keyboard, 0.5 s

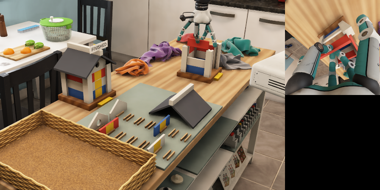R 277 496 1580, 1 100 1, 49 -2 87, 3, tips 0 -11 145, 89 -28 145, 5 7 147, -6 7 146, -91 -30 144. Base. Camera 696, 1 45 89, 100 -1 0

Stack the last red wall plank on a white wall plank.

> f7 w1 z15
